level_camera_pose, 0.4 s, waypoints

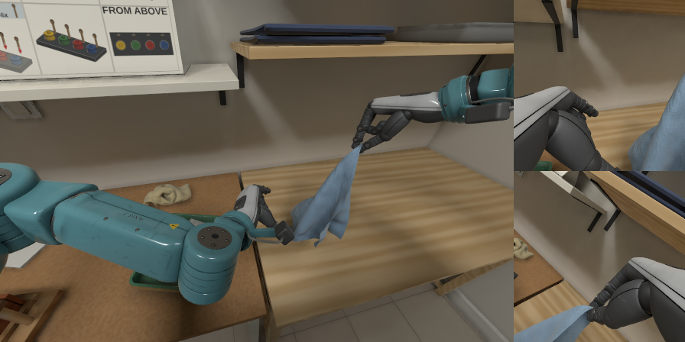R 222 185 326, -26 95 16, -42 -26 87, 0, tips 13 41 125, 16 52 126, 6 45 63. L 42 322 266, 61 71 35, 30 20 -93, 70, tips 15 12 123, 16 -102 125, 6 -44 74. Base. Head -12 38. Camera 552, 0 62 79, 100 0 0
R556546332474595516458474587000t500500500i500500500m500500500 L510581316561571535530520407070t500500500i500500500m500500500 B500500500 E500500

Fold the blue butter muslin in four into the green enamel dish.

R556540331479596519457474586000t506531485i506469484 L512583317572559535533516407071t500499500i500496498 E499500
